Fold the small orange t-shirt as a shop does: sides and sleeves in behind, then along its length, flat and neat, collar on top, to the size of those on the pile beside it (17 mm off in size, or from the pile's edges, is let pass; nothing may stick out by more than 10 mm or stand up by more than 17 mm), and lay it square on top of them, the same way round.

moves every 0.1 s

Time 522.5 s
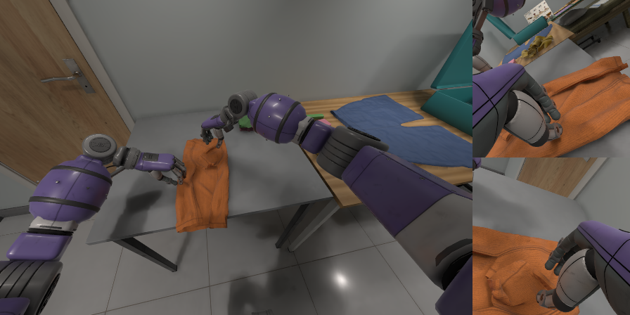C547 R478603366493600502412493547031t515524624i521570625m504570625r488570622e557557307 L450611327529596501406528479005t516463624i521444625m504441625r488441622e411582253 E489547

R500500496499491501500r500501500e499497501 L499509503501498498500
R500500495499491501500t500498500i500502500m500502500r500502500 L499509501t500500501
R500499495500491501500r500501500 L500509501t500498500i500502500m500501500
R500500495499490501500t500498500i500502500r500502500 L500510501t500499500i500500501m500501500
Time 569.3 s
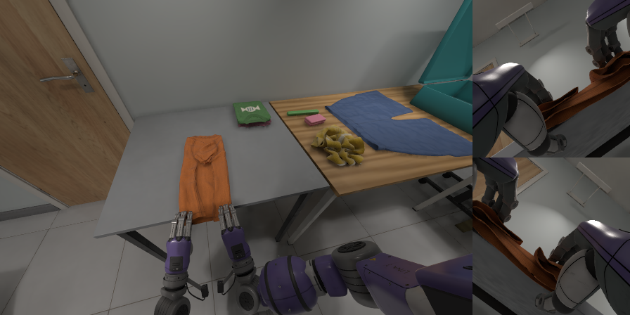C547 R491628306476520595484403516040t515519625i521574626m504575625r488574622e567599263 L462628301493520598489597479038t515479624i521426625m504426625r487428622e426600199 E489547

R500498496496500499500t500502500i500498500m500497500r500499500 L502499496496500500500t500500501m500502500r500499500
R500499497496500500500t500503500i500497500m500499500r500496500 L501499497497500499500t500497500i500502500m500501500r500504500
R501499498497500500500t500507499i500496499m500498500r500497500 L501498497497500499500t500492498i500505499m500503499
R501498498497500499500t501511498i500492499m500497500r500496500 L501498498497500500500t500498499i500501500m500501500r500502500e500498492
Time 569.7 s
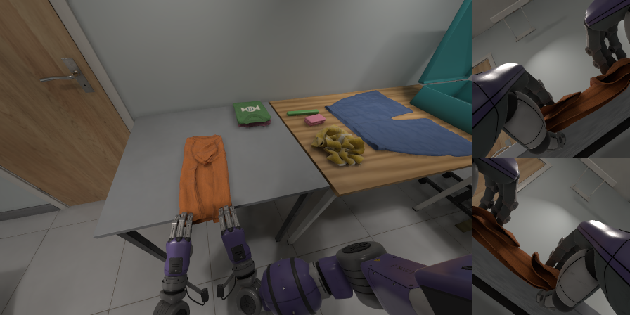C547 R491628304476526594483404522030t515526624i521570625m504572625r487569622e569599263 L462628299493526596490596474030t515473624i521429625m504428625r487431622e425599196 E489547

R500498498t501510498i500493499m500496499r500497500 L501498498497500500500i500502500m500503500e501498492
R499497498498500500500t500507498i500495499m500496499r500497500 L501497499498500499500t500500501m500500501r500501500
R499497498497500500500t500505499i500496499m500496499r500496500 L500497498497500499500t500494500i500503500m500501500
R500497499497500499500 L500497499497500500500t501489498i500506499m500502499r500502500
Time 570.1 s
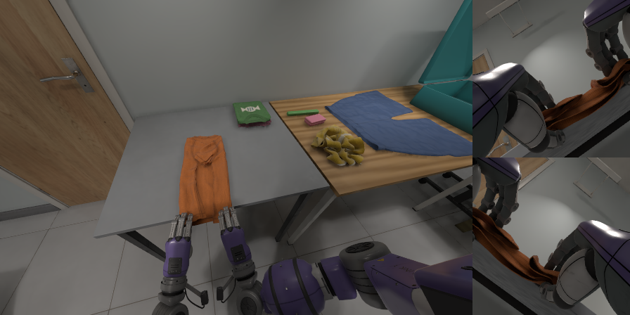C547 R491627303476530593482405526015t516535622i521563624m504567624r487565622e571598263 L462627298494530595491595470026t515471624i520431625m504429625r487432622e425598194 E489547

R501497499497500499500i500498500 L501497499498500500500t501489498i500506499m500504499r500503500
R500496499t500502500i500498500m500498500r500498500 L501497499498500499500i500505499r500503500
R500497499498500500500t500502500i500498500 L501497499497500499500t500496499i500503499m500503500r500503500
R500497499498500500500t500502500i500497500m500498500r500498500 L500496499498500500500t500497499i500503500m500503500r500503500
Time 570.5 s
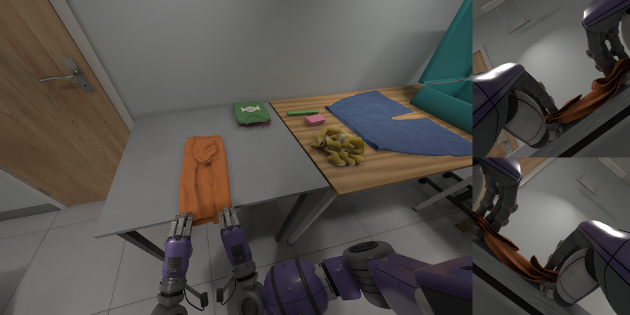C547 R491626303477533591481406529011t516537622i521561624m504565624r488562622e572598263 L463625298494533594492594466012t516462622i520437624m504433624r487436622e424597192 E489547

R500497499498500500500t500503500m500498500r500498500 L500497499498500500500
R500497500498500500500i500497499m500498500r500498500 L500497499t500498500i500502500m500502500r500502500
R500497500t500503499m500498500r500498500 L500497499499500500500t500498500i500502500m500502500r500502500
R500497500499500500500t500503499i500497500m500497500r500498500 L500497500499500500500t500498500i500503500r500502500
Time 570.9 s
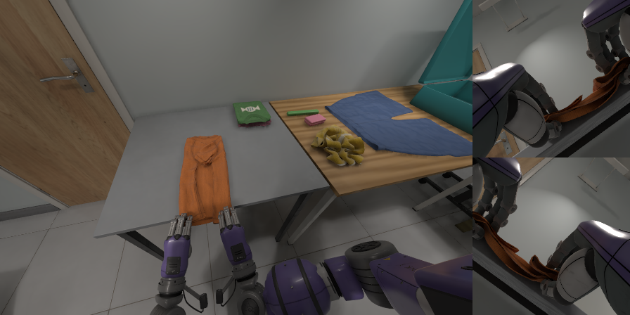C547 R491625303477535591481407531008t516539622i521559624m504563624r488560622e573597263 L463624298494535593492593464008t516460622i520439624m504436624r487438622e424597190 E489547

R500498501r500498500 L500498501t500497500m500502500r500502500
R500497501 L500498501499500500500i500503499m500502500r500502500
R499497501499500500500t500503499i500497499m500498500r500498500 L500497501t500497499i500503499m500502500r500502500
Rt500504499i500497499 L500497501t500497499i500504499m500502500r500502500
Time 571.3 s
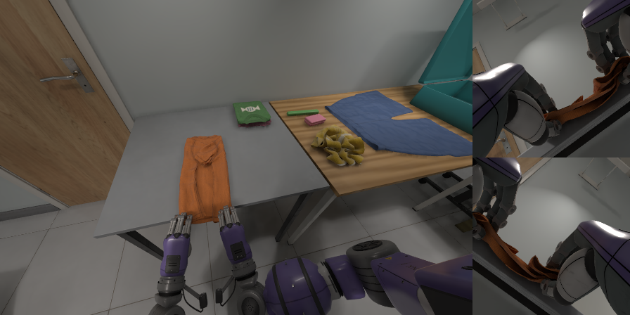C547 R491623303477537590481407533005t516539622i521558624m504561624r488558622e574597263 L463623298494536593492593463004t516458622i521440624m504438624r487441622e424596190 E489547

R500498500 Lr500502500
R500498500 L501499500t500497499
Ri500497499r500499500 L501499500i500504499m500502499
Rm500498499 Lt500496499r500501500
Rt500504499
Lm500501500
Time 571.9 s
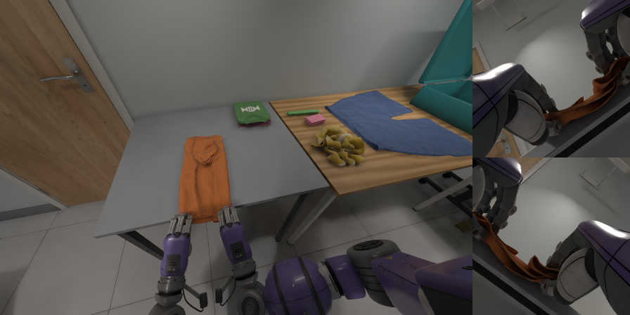C547 R491623303477537590481407533005t516539622i521558624m504560624r488556622e574597263 L463623298494536593492593463003t516458622i521441625m504440624r487443622e424596190 E489547

Rm500499500 L500500500499500500500
Ri500496499 Li500505499
Lt500496499r500501500
Rm500498500 Lm500502500
Rt500505499r500499500 Lt500495498
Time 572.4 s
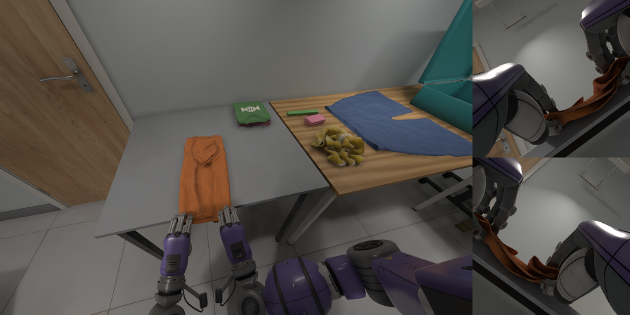C547 R491623303477537590481407533004t516539622i521557624m504560625r488556622e574597263 L463623298494537593492592462002t516458622i521441625m504441625r487444622e424596189 E489547

Li500505498r500501500
Ri499496499m500498499 Lt500494498m500502499
Rt500506498i499495499r500499500
Rm500497499
hold
Rr500499500
R500500499i500495498 L500500499
R500500497 L500500497
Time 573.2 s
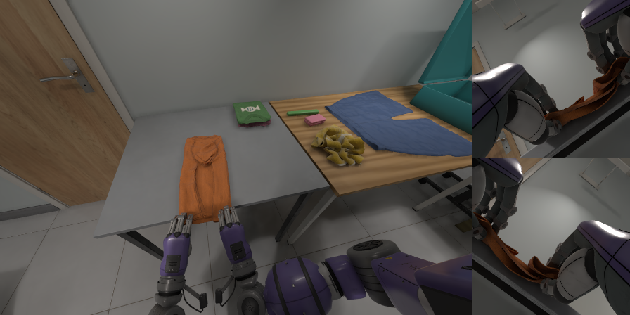C547 R491623303477536590481407533004t516539623i520557625m504559625r488554622e574597263 L463623298494537593492592462002t517458622i521441625m504441624r487445622e424596189 E489547

R501500494 L501500494
R501500492 L501500492
R502500492 L501500491
R502500491 L502500491
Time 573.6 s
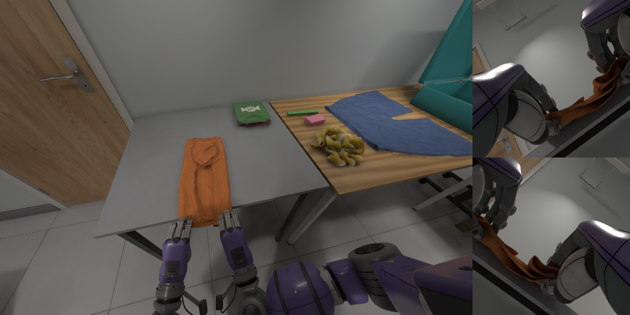C547 R491623299477537590481407533004t516539623i521557625m504559625r488554622e575597262 L463623294494537593492592462002t517458622i521441625m504441624r487445622e423595187 E489547

R501500491 L502500492
R501500492 L501500492
R501500495e499500501 L501500494
R501500497 L501500497
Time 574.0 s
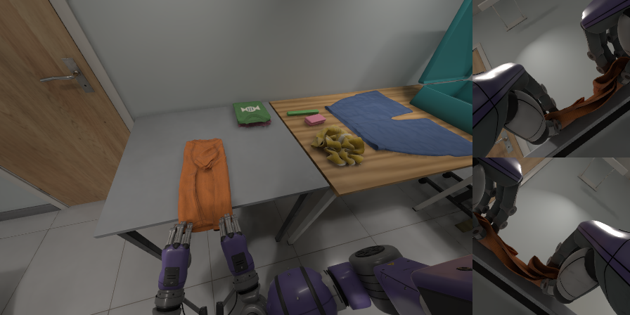C547 R492623296477536590481407533004t516539623i521557625m504559625r488554622e575598261 L464623291494537593492592462002t517458622i521441625m504441624r487445622e423594186 E489547

L500500499
R500500499
Rt500503499i500497499r500502500 Lt499498500i499504499m500501500r500499500
Rt499496501i500502500m500502500r500507500 Lt499506501i500499500m500498500r500494500
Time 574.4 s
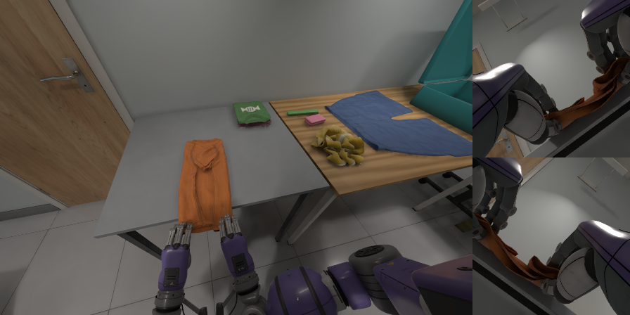C547 R492623296477537590481407533004t516539623i521557625m504559625r488555622e575598261 L464623291494537593492592462003t516459623i521441625m504441625r487444622e423594185 E489547

Rt499491502i500506501m500504501r500508500 Lt499511502i500496501m500496501r500492500
Rt499491502i500506501m500504501r500508500 Lt499511501i500495500r500493500
hold
Rt500498500m500501500r500502500 Lt500503500i500499500m500499500
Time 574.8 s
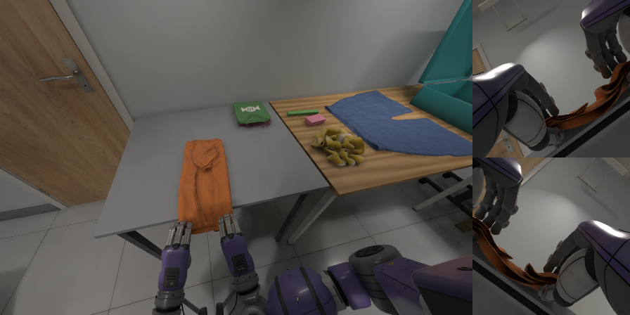C547 R492623296477537590481407533018t515530625i521563626m504563626r488563622e575598261 L464623291494537593492592462018t515470624i521437625m504437625r487436622e423594185 E489547

hold
Rt500499500i500501500m500502500r500501500 Lt500503500i500497500m500496500r500496500
Rt500497500i500503500m500504500r500503500
Rr500503500
hold
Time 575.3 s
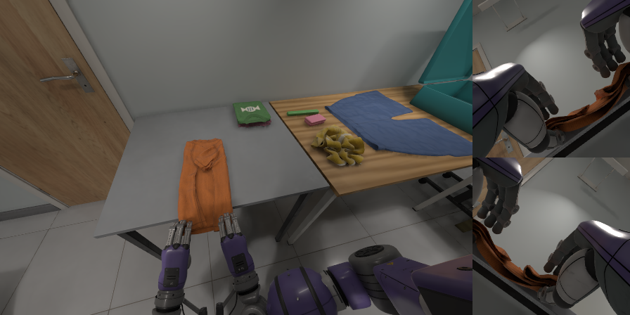C547 R492623296477537590481407533023t515528625i521566626m504567626r488566622e575598261 L464623291494537593492592462024t515473624i521434625m504433625r487432622e423594185 E489547

hold
hold
Rt500498500i500502500m500501500r500502500 Lt500502500i500498500m500498500r500499500
hold
Lm500499500
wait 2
R500500502 L500500501
R499500504 L500500503
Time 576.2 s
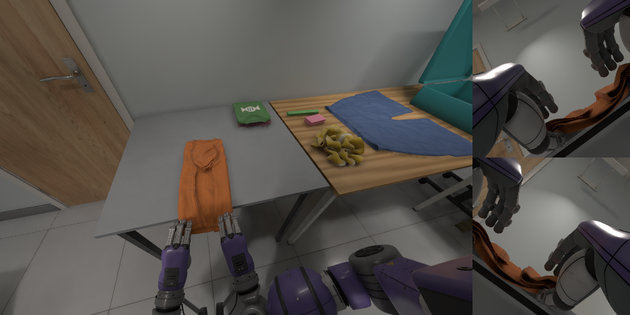C547 R492623296477537590481407533028t515525625i521568626m504568626r487569622e575598261 L464623291494537593492592462028t515475624i521432625m504432625r487431622e423594185 E489547

R499500506 L499500506
R499500507 L499499508
R499500508 L499499509
R498499509 L498500509
